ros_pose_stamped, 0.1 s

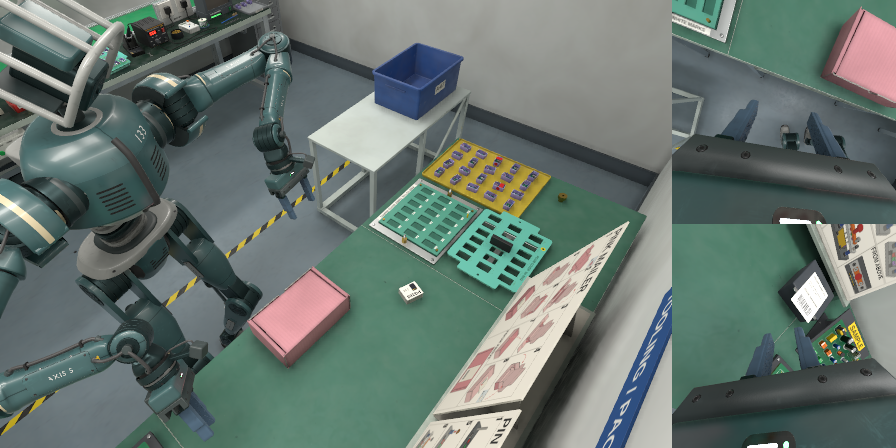R 506 -322 962, 64 -18 -75, 57 -55 62, 30. L 388 234 967, 33 -4 -94, -14 -99 0, 70. Base. Camera 864 -404 1755, -34 58 -74, 89 45 -6
right_pose: {position: {x: 0.5058, y: -0.3223, z: 0.9623}, orientation: {x: 0.839, y: 0.413, z: 0.264, w: 0.238}}
right_gripper: {position: 0.0300}
left_pose: {position: {x: 0.3882, y: 0.2341, z: 0.9674}, orientation: {x: 0.983, y: -0.069, z: 0.168, w: 0.010}}
left_gripper: {position: 0.0696}
base: {forward: 0.0000, left: 0.0000, turn_left: 0.000}

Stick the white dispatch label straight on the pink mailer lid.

right_pose: {position: {x: 0.5356, y: -0.3450, z: 0.9605}, orientation: {x: 0.769, y: 0.492, z: 0.280, w: 0.296}}
left_pose: {position: {x: 0.3881, y: 0.2340, z: 0.9675}, orientation: {x: 0.983, y: -0.069, z: 0.168, w: 0.010}}
base: {forward: 0.0000, left: 0.0003, turn_left: 0.000}
